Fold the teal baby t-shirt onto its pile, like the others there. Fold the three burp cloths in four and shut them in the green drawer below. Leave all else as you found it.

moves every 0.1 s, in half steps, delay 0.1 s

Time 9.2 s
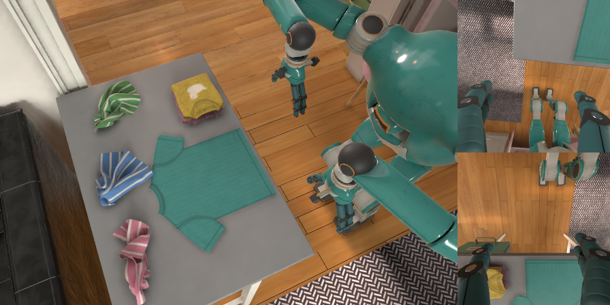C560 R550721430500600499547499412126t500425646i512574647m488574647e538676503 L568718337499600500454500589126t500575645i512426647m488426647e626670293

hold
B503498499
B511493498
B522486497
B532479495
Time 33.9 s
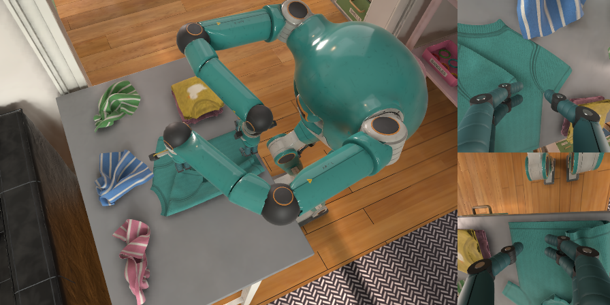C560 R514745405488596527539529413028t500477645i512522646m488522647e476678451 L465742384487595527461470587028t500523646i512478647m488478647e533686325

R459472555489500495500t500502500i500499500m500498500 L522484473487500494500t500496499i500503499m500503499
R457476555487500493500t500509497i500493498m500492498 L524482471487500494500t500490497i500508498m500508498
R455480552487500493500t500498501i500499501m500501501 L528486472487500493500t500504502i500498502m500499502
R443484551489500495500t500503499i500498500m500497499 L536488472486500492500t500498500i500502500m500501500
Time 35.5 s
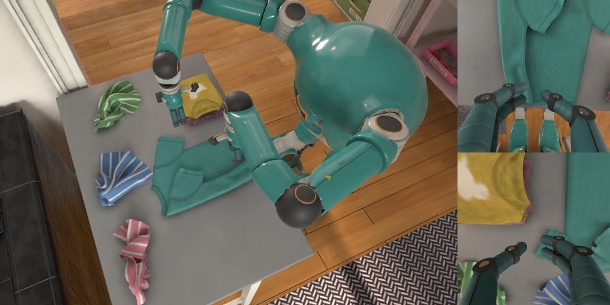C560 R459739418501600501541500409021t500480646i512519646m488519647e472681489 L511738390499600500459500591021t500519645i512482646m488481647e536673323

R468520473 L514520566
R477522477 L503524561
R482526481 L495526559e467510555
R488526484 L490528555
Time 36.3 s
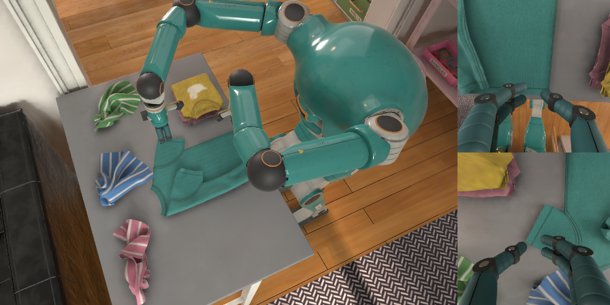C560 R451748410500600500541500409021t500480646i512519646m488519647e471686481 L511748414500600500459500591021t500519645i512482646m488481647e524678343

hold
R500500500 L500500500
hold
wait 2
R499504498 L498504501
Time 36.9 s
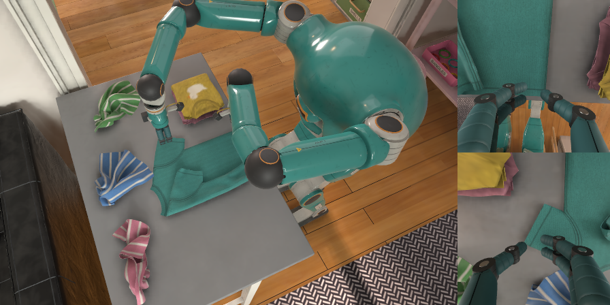C560 R451748410500600500541500409021t500480646i512519646m488519647e471686481 L511748415500600500459500591021t500519645i512482646m488481647e524678343

R497508497 L498508501
R495512495 L498512501
R494514492 L497516503
R494518492 L497518503
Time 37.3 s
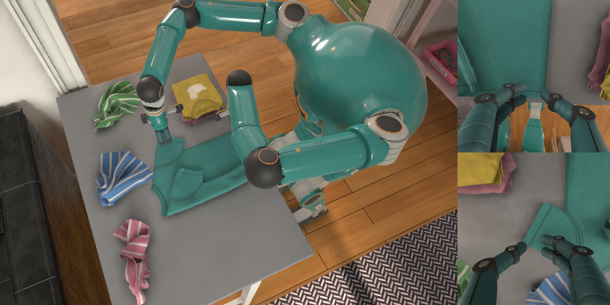C560 R449751408500600500541500409021t500480646i512519646m488519647e471687479 L510751415500600500459500591021t500519645i512482646m488481647e524680343

R495520495 L497520503
R498520499 L498518501
R500518500 L500516500
R500514500 L500512500
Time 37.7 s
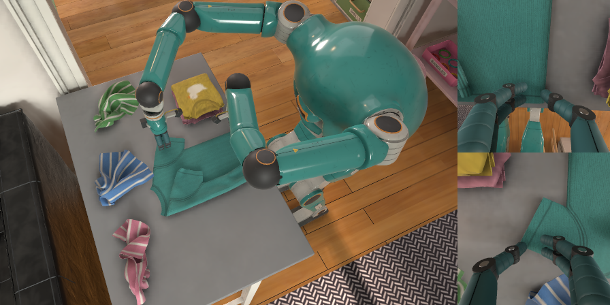C560 R449755408500600500541500409021t500480646i512519646m488519647e471689478 L510755415500600500459500591021t500519645i512482646m488481647e523682344

R500508500 L500508500
L500504500
hold
Rt500499500i500501501 Li500499501
hold
Rt500503500i500498501m500498501 Lt500497500i500502500m500503500
R501504498500500500500t500505500i500496500m500496500 L501502496t500496500i500505500m500505500
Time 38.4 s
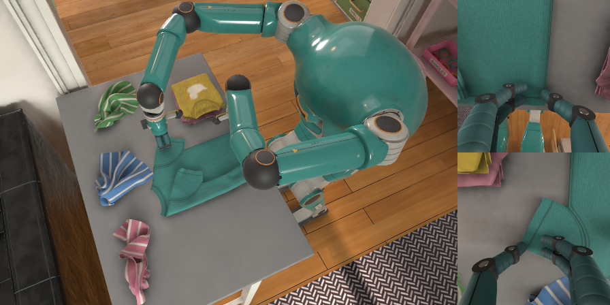C560 R449755408500600500541500409020t500481646i512518646m488518646e471690478 L510755415500600500459500591020t500519645i512482646m488481646e523683344

R501504496t500505500i500495500m500495500 L502502494t500496500
R502504494t500505500i500495500m500495500 L502504492t500496500i500504500m500505500
R502504494t500505500i500496500m500495500 L504502493t500496500i500504500m500505500
R503504495t500505500i500496500m500496500 L504502493t500496500i500504500
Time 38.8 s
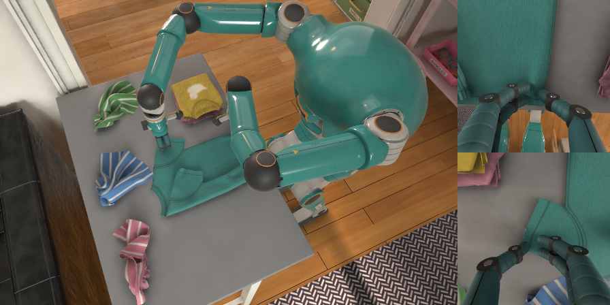C560 R450755406500600500541500409008t500487646i512512646m488512646e471690477 L510755414500600500459500591009t500514645i512488646m488488646e524683343

R503504495t500505500i500496500m500496500 L502502492t500496500i500504500m500504500
R504504493t500505500i500496500m500496500 L502502492t500496500i500504500m500504500
R504504493t500505500i500496500m500496500 L504502493t500496501i500503501m500504501
Rt500505500i500496501m500496501 Lt500496500i500503501m500503501
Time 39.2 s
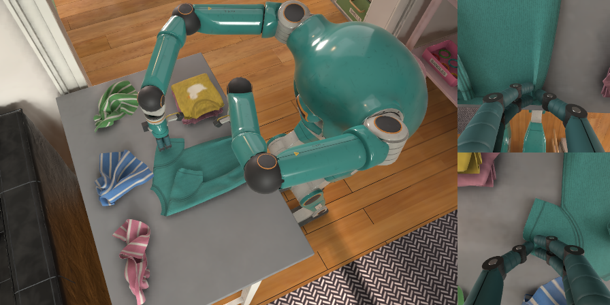C560 R450755405500600500541500409000t500493646i512507646m488508646e471690476 L511755413500600500459500591000t500509646i512493646m488493646e524683341

Rt500505500i500496501m500496501 Lt500495500i500504501m500504501
Rt500505499i500496500m500495500 Lt500494499i500505500m500505500
Rt500502499i500495500m500493499 Lt500498499i500506499m500506499
R500506500t500511495i500493497m500491496 Lt500493497i500505498m500505498
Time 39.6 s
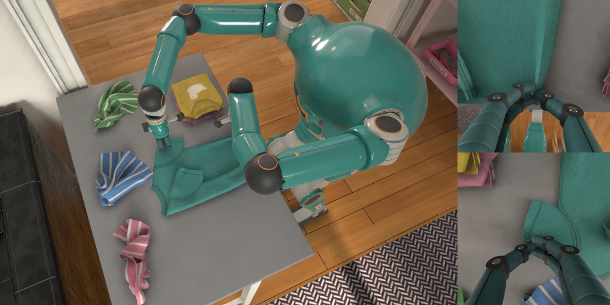C560 R450755405500600500541500409000t500493647i512503647m488505648e471690476 L511755412500600500459500591000t500510647i512495648m488496647e524683341

Rt500521489i500486493m500485492 Lt500482491i500513494m500512494
Rt500528483i500481489m500479488 Lt500474485i500519490m500518490
Lt500472483i500521488m500520488
Ri500485491m500484491 Li500521489m500519489
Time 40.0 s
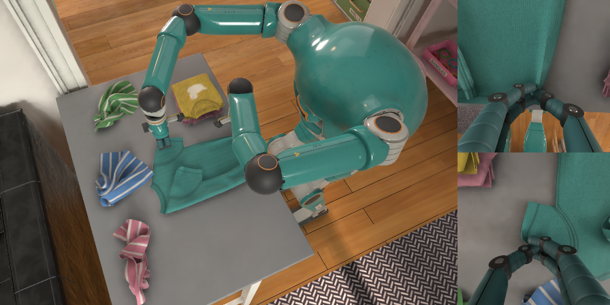C560 R450756405500600500541500409000t500501643i512499645m488499644e471690476 L511755412500600500459500591000t500508646i512495647m488498646e524683341

Rt500520487
Rm500486492
hold
R500500500t500518488i500487493m500488493
R500498500t500504496i500500498m500500498
R500494500t500485501i500517502m500517502
R500490500t500479502i500523502m500523502
R500486500
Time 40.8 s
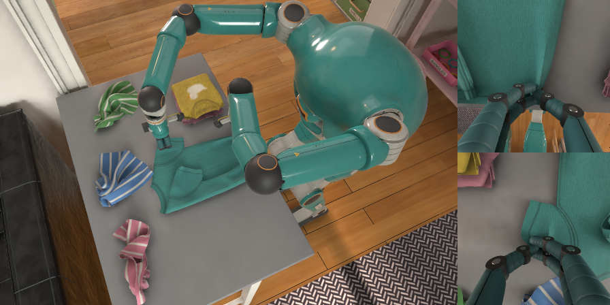C560 R450755405500600500541500409003t500491644i512511646m488511645e471690476 L511755412500600500459500591000t500508646i512495647m488498646e524683341

R500486500t500483502i500514501m500514501
R500490500
R501492502
R502492507
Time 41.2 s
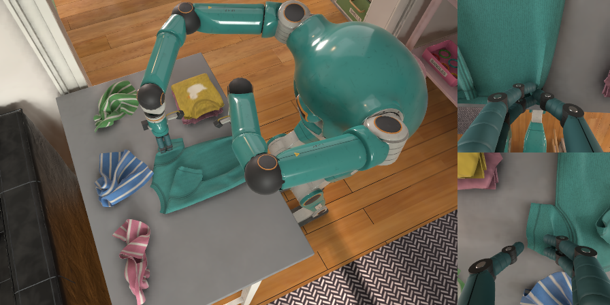C560 R451752405500600500541500409033t500474646i512524647m488524646e471689477 L511755412500600500459500591000t500508646i512495647m488498646e524683341

R506492510
R506496510
R504498507
R500500506
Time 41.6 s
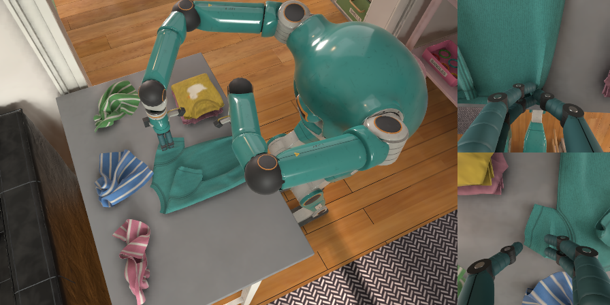C560 R452751407500600500541500409034t500474646i512525647m488525646e471688479 L511755412500600500459500591000t500508646i512495647m488498646e524683341

hold
R500500500
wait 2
R505500497
R508502494
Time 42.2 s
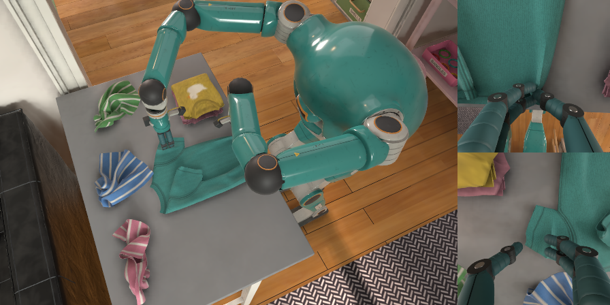C560 R452751407500600500541500409034t500474646i512525647m488525646e471688479 L511755412500600500459500591000t500508646i512495647m488498646e524683341

R513504491
R513506489e500496492
R511510490
R508512492
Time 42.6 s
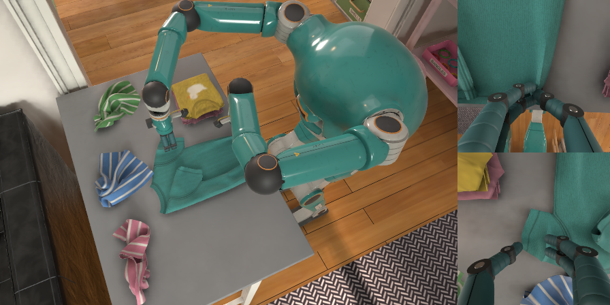C560 R454752405500600500541500409034t500474646i512525647m488525646e471688477 L511755412500600500459500591000t500508646i512495647m488498646e524683341

R505516495
R502516499
R502514499
R501510498
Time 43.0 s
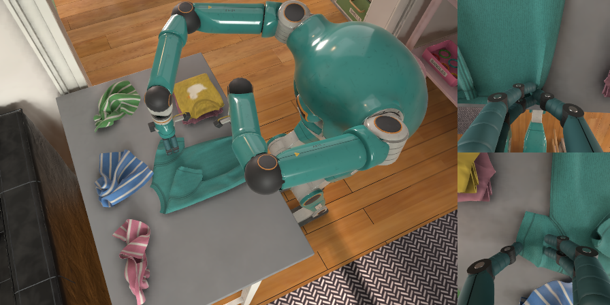C560 R455755404500600500541500409034t500474646i512525647m488525646e471689477 L511755412500600500459500591000t500508646i512495647m488498646e524683341

R500506500
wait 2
Rm500501501
Rt500504500i500498501m500498501
R501504498t500506499i500496500m500496500
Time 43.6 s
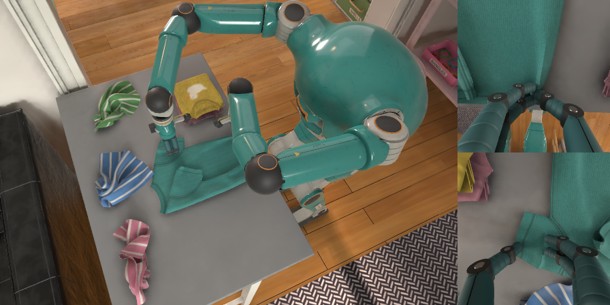C560 R456755404500600500541500409033t500474646i512524647m488524647e471690477 L511755412500600500459500591000t500508646i512495647m488498646e524683341

R501506496t500506500i500495500m500495500
R501506496t500505500i500495500m500495500
R501504496t500505500i500495500m500495500
R503504495t500505500i500495500m500495500
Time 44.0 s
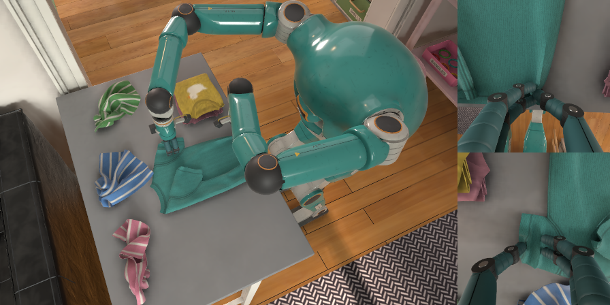C560 R456755403500600500541500409020t500481645i512519647m488518647e471690476 L511755412500600500459500591000t500508646i512495647m488498646e524683341

R503506495t500505500i500495500m500495500
R501504496t500505500i500495500m500495500
R501504496t500505500i500496500m500496500
R503506495t500505500i500495500m500495500
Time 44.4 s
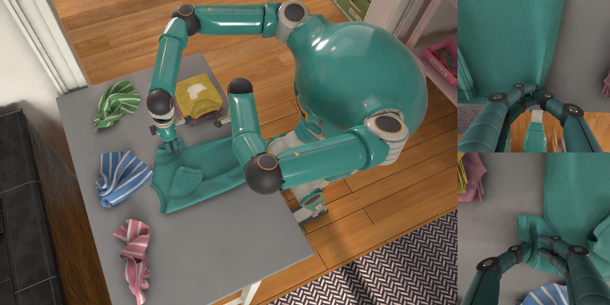C560 R457755402500600500541500409009t500487645i512513646m488513646e471690475 L511755412500600500459500591000t500508646i512495647m488498646e524683341

R503504495t500505500i500496500m500495500
R503504495t500505500i500496500m500495500
R502506494t500505500i500496500m500495500
R501506496t500505500i500496500m500495500
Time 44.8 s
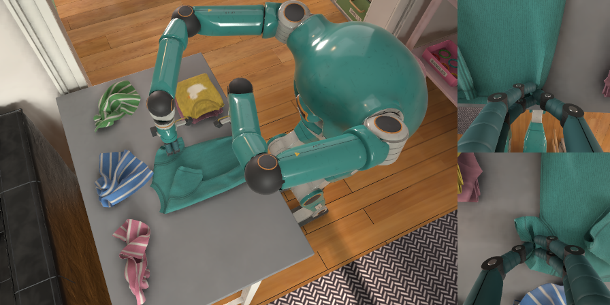C560 R457755401500600500541500409000t500491646i512508646m488508647e471690474 L511755412500600500459500591000t500508646i512495647m488498646e524683341

Rt500501500i500495500m500495500
Ri500495500m500494500
Rt500500499i500494499m500493499
Rt500505498i500497498m500496498
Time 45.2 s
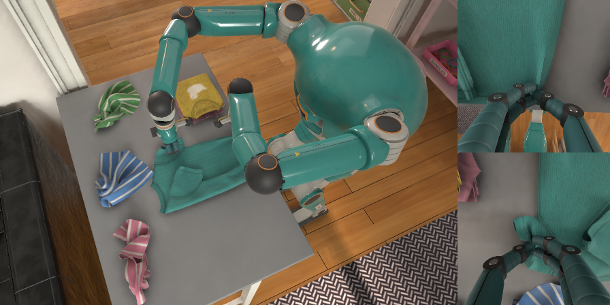C560 R457755400500600500541500409000t500490646i512505647m488505648e471690473 L511755412500600500459500591000t500508646i512495647m488498646e524683341

Rt500515493i500490495m500490494
R499506502t500524487i500484491m500483490
Rt500527484i500481489m500480489
Rt500526485
R500504500i500481490
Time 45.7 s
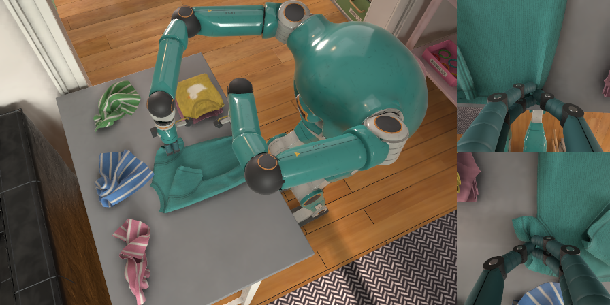C560 R457755401500600500541500409000t500493645i512504646m488504647e471690473 L511755412500600500459500591000t500508646i512495647m488498646e524683341

R500498500502500501500 L500500500502500501500
R501490498 L501496498
R502480494504500501500 L501492498504500501500
R504472493505500503500 L501488498506500502500
R505470489505500503500 L501488496506500502500
